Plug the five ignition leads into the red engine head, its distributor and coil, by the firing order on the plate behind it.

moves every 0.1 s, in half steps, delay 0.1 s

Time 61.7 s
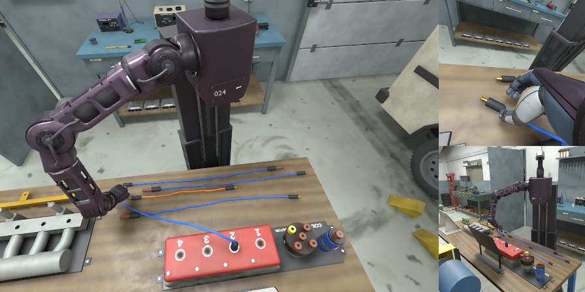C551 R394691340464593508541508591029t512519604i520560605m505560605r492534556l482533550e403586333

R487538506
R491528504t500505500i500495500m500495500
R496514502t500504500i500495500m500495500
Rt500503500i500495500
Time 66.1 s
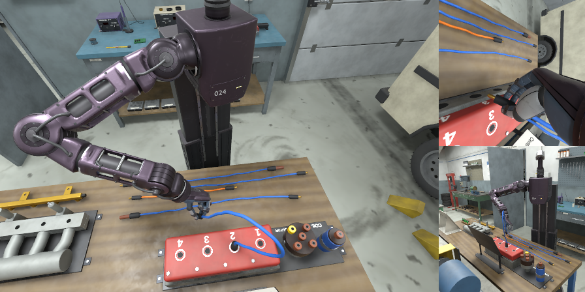C551 R484654307510585449576527560009t512527604i520549605m505550604r491536547l482535543e406581326

hold
hold
hold
hold
B499503500
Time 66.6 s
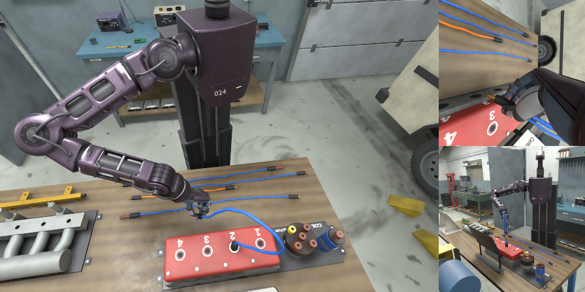C551 R484655308510585449576527560009t512527604i520549605m505550604r491536547l482535543e405581326

B496512499
R503498503 B491526498
B487539497
B483550497
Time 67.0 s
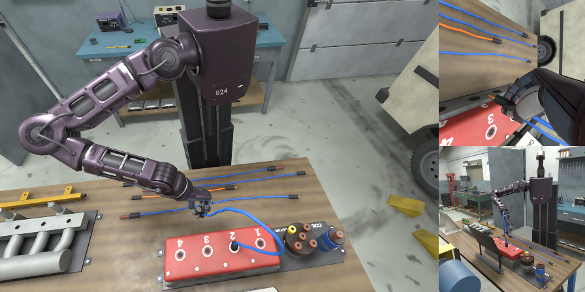C551 R486655310511585449576526560009t512527604i520549605m505550604r491536547l482535543e409581330

B481557496
B480560496
B481559496
R497502499 B482555496
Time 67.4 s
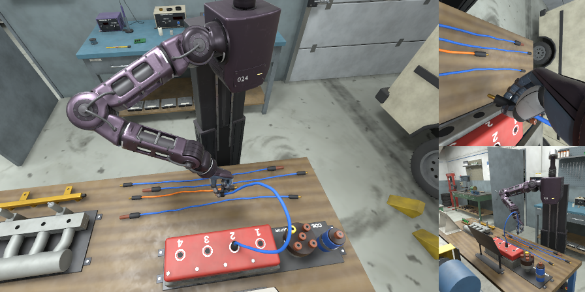C551 R504654328510585448576527559009t512527604i520549605m505550604r491536547l482535543e425581347

Rt500511496i499495498m500494497 B484547496
B487538497
B492525499
B496511500
